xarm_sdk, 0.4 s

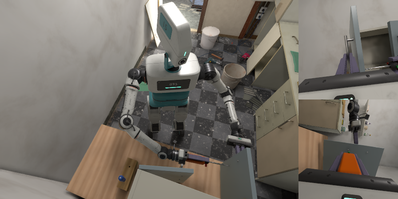R 559 160 196, 23 97 0, 0 0 100, 42. L 598 335 258, 93 -28 25, -29 -96 0, 11. Base. Camera 761 -130 1187, -56 -3 -83, 4 100 -6
right.set_servo_cartesian([558.9, 160.3, 196.4, 89.9, -0.1, 166.7])
right.set_gripper_position(278)
left.set_servo_cartesian([597.7, 335.3, 257.5, 0.5, -75.5, 162.9])
left.set_gripper_position(74)
base.move(0.0, 0.0, 0.0)

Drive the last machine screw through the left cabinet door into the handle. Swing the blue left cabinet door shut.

right.set_servo_cartesian([562.6, 173.2, 196.8, 90.1, 0.0, 166.7])
right.set_gripper_position(211)
left.set_servo_cartesian([597.5, 335.8, 257.7, 0.7, -75.4, 162.9])
left.set_gripper_position(0)
